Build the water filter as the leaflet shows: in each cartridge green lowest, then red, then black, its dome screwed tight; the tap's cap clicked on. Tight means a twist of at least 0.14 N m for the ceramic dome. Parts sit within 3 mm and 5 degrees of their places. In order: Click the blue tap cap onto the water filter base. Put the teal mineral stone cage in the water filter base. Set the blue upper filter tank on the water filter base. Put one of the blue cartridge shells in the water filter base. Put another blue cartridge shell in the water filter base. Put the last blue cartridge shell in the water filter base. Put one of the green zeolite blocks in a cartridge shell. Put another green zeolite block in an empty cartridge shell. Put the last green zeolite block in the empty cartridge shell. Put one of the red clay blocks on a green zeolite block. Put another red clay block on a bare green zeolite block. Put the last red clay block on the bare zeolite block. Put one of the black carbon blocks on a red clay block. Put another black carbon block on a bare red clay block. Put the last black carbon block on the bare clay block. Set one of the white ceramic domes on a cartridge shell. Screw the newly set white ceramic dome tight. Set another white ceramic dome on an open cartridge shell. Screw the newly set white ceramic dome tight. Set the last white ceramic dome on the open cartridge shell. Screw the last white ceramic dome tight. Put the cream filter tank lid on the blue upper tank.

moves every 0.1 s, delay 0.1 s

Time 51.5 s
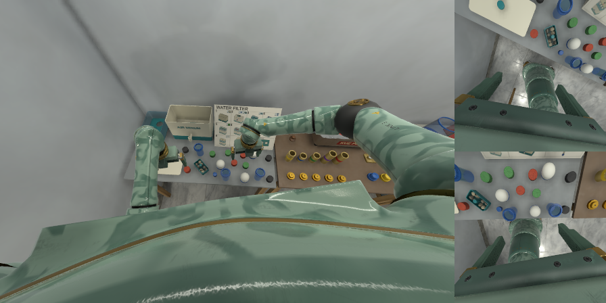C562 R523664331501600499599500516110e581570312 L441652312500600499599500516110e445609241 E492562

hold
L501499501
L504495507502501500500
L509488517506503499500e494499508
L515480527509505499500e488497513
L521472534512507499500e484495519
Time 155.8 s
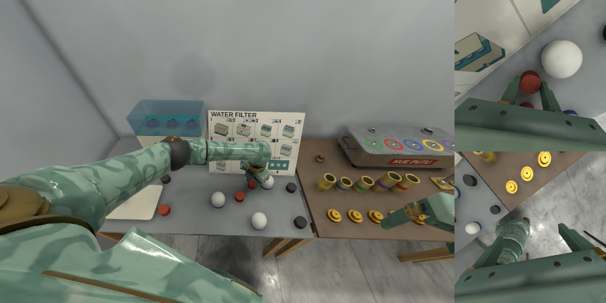C549 R607593272500600499592500461110e636538206 L529654339500600500563500422040e464577318 E524548

L499497500500500500490
L496487501500500500490
L490473503
L481460505
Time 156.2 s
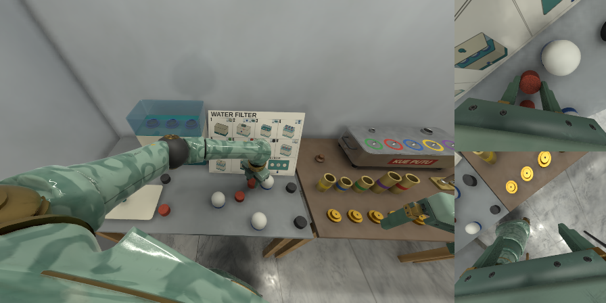C549 R607593272500600499592500461110e636538206 L528650339500600500563500422040e462576318 E524548

L474453507
L469449509
L467447510
L465446511
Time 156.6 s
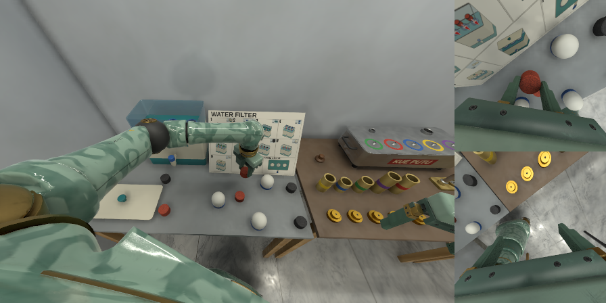C549 R607593272500600499592500461110e636538206 L517631342500600501563500422040e450567325 E524548

L464447511
L464447511
L465447510
L464447510
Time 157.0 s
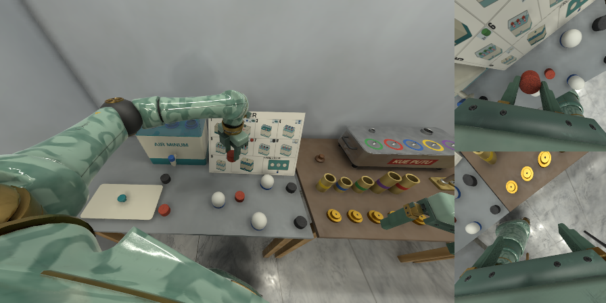C549 R607593272500600499592500461110e636538206 L503609347500600500563500422040e435555328 E524548

L464448510
L464447511500501500500
L465448512
L464450516
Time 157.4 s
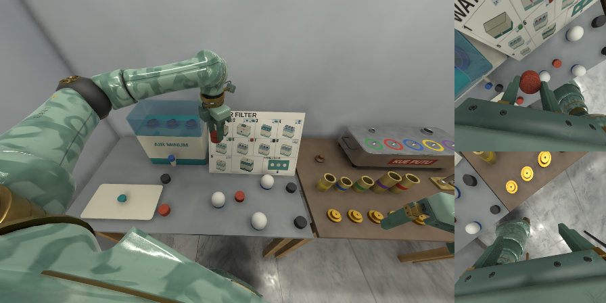C549 R607593272500600499592500461110e636538206 L488588351501600500563500422040e422542327 E524548

L463453522
L462461531
L462471539
L466487548
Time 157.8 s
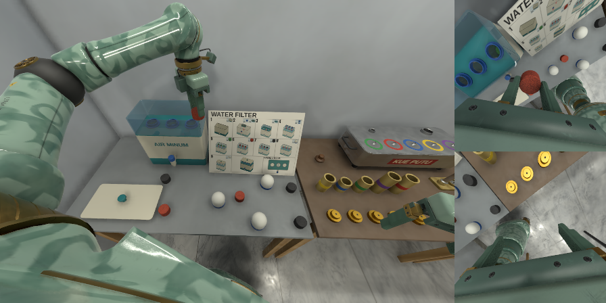C549 R607593272500600499592500461110e637538207 L473570361501600500563499422040e414532323 E524548

L470503552
L476522549e516519507
L481537541
L487548527
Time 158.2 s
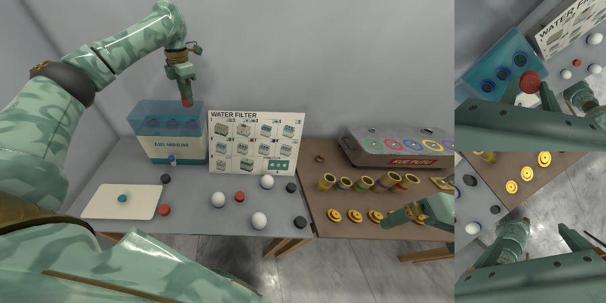C549 R607594272500600499592500461110e636538207 L461574381501600499563499422040e417534325 E524548

L493551515
L497543506
L499532501
L500517500
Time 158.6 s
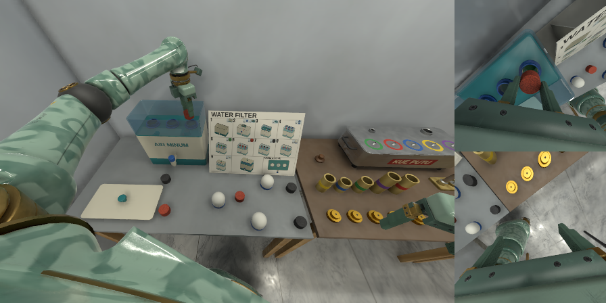C549 R607594272500600499592500461110e636538206 L458593387500600499563500422040e420545326 E524548

hold
hold
L501500499
L500500499
hold
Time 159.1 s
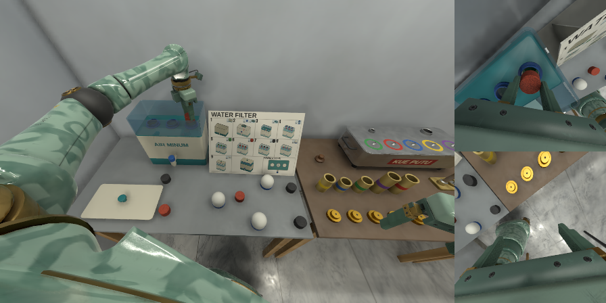C549 R607594272500600499592500461110e636538207 L458596387500600500563500422040e420547325 E524548

hold
L500500499
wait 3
L500503500
L500507501
L500510500
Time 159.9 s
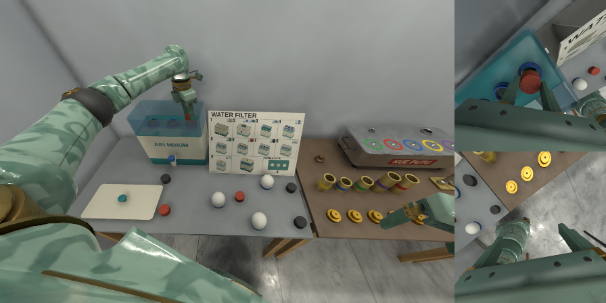C549 R607594272500600499592500461110e636538207 L458597387500600500563500422040e420547325 E524548

L500511500
L500511500
L500510500
L500506499
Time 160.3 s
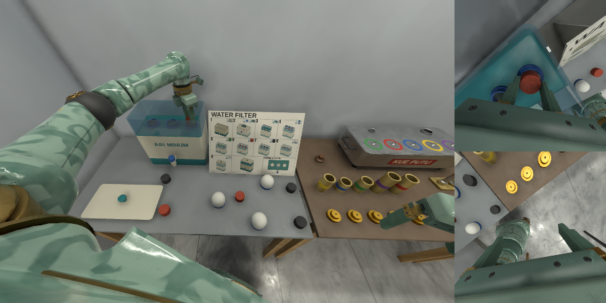C549 R607594272500600499592500461110e637538207 L458601387500600500563500422040e421549325 E524548

hold
hold
hold
hold
L500500500500500500517
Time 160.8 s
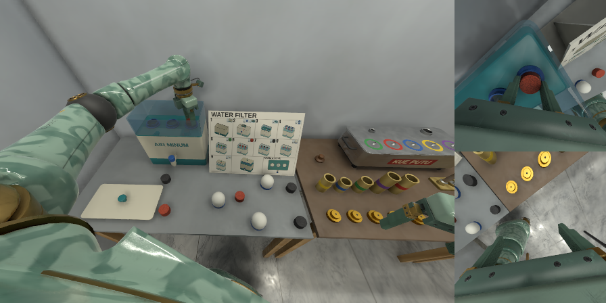C549 R607594272500600499592500461110e636538207 L458603387500600500563500422040e421550325 E524548

hold
hold
hold
L500496499
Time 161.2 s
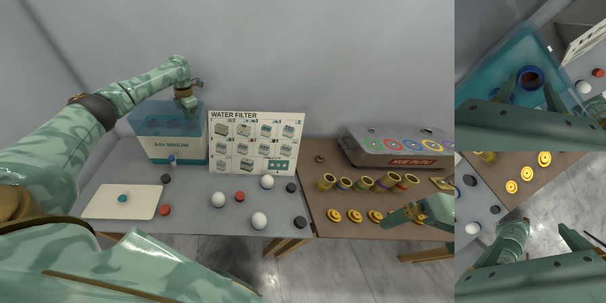C549 R607594272500600499592500461110e636538207 L458603387500600500563500422057e421550325 E524548

L500484499
L500469500
L500454500
L500443499
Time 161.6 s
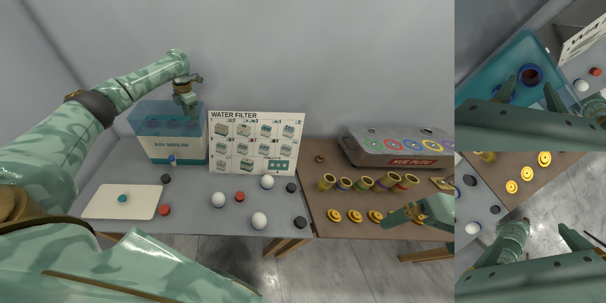C549 R607594272500600499592500461110e637538207 L459597387500600500563500422057e421547325 E524548

L502436497
L507438494
L521452484
L535472474
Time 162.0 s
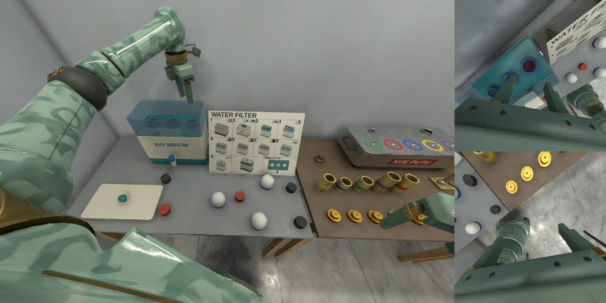C549 R607594272500600499592500461110e637538207 L460572386500600500563500422057e422535327 E524548

L542501469
L544525468
L543538468
L542542469
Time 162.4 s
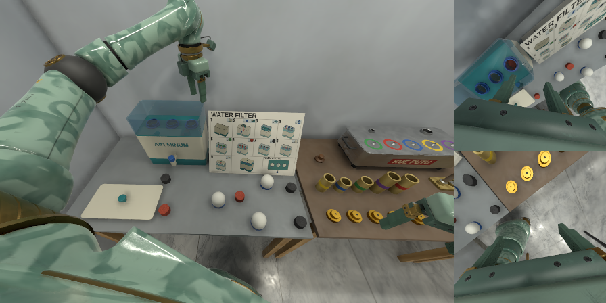C549 R607594272500600499592500461110e636538207 L476570375500600501563501422057e424533328 E524548

L542542469
L543542469
L542542469
L542542470
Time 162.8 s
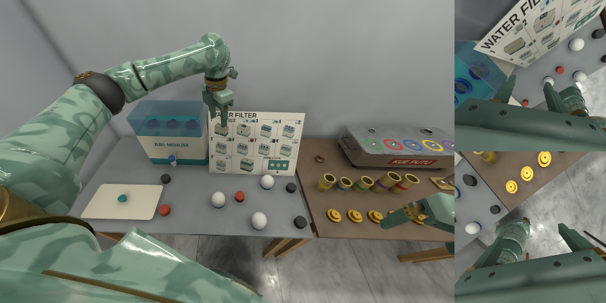C549 R607594272500600499592500461110e636538207 L494587363500600500563500422057e431541329 E524548

L542541469
L542541470
L542541469
L542541470
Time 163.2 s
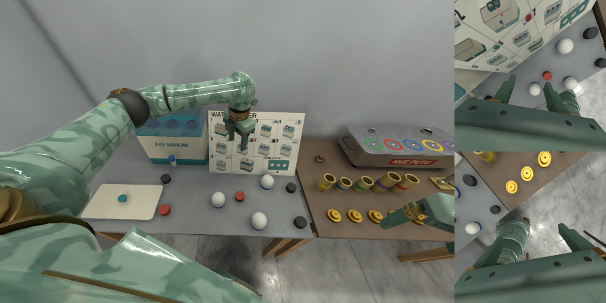C549 R607594272500600499592500461110e636538207 L512605350500600500563500422057e443551329 E524548

L541541470
L541541470e539529487
L540539471
L537536473
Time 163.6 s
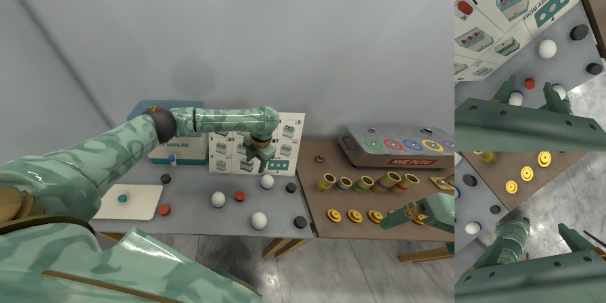C549 R607594272500600499592500461110e636538207 L529622338500600500562500422057e458561326 E524548

L529529479
L521520485
L511510493500499500500
L503504497
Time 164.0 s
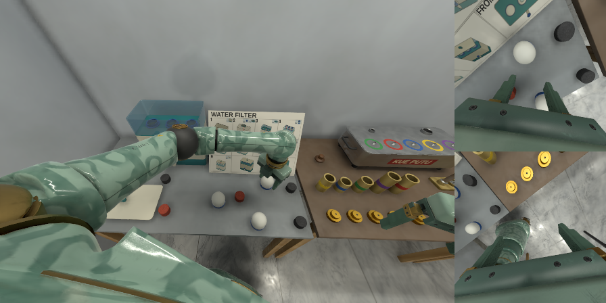C549 R607594272500600499592500461110e636538207 L542634329500600500562500422057e471569320 E524548

hold
hold
hold
hold
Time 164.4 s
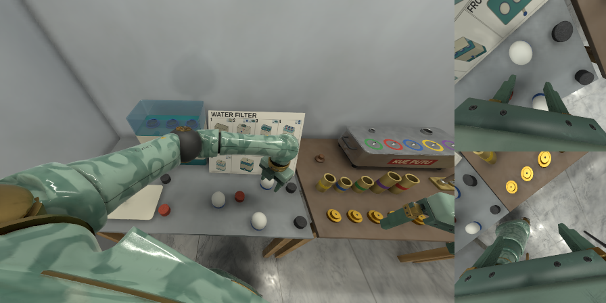C549 R607594272500600499592500461110e636538207 L543635328500600500563500422057e472569319 E524548

L500499501
hold
hold
L500499500
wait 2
B498503500
B493511500
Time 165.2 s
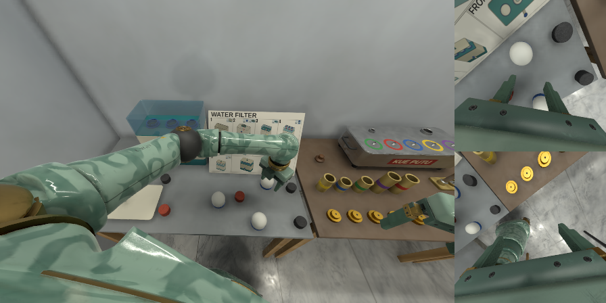C549 R607594272500600499592500461110e636538207 L543635329500600500563500422057e473569319 E524548

B487521499
B481531498
B476538498
B475540499
